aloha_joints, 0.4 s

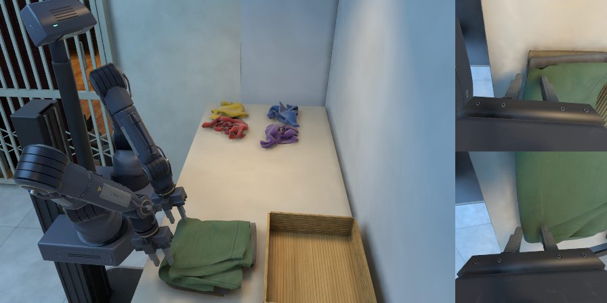R joints 65 20 62 148 -87 35 -20, 291 -243 68, 25 0 -97, 97 0 25, 36. L joints -84 50 -35 124 7 21 138, 293 -48 69, 25 1 -97, 97 0 25, 36. Torso joints 484. Base. Camera 597 -1047 973, -11 85 -52, 99 12 -1
[-1.464, 0.871, -0.610, 2.163, 0.130, 0.372, 2.406, 0.33, 1.134, 0.356, 1.078, 2.583, -1.519, 0.610, -0.352, 0.33, 0.484, 0.000, 0.000, 0.000]

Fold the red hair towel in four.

[-1.265, 0.720, -0.532, 2.024, 0.134, 0.723, 2.243, 0.36, 1.171, 0.309, 1.271, 2.371, -0.872, 0.907, -0.831, 0.44, 0.484, 0.000, 0.000, 0.000]
